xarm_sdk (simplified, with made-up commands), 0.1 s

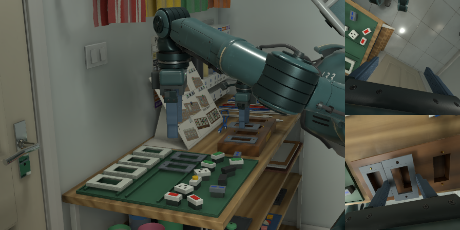R 274 -567 904, 0 1 -100, -27 -96 -1, 63. L 462 207 1122, 0 0 -100, 0 100 0, 110. Base. Camera 373 1166 1396, 9 -96 -26, -100 -9 -3
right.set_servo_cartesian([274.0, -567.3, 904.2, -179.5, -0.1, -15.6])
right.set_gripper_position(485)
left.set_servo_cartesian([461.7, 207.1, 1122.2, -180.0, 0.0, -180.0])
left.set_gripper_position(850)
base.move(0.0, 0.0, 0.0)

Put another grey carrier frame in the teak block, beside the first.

right.set_servo_cartesian([265.4, -580.6, 893.5, -179.8, 0.0, -15.6])
right.set_gripper_position(410)
left.set_servo_cartesian([461.9, 207.1, 1122.5, -180.0, 0.0, -180.0])
base.move(-0.1, 0.0, 0.0)
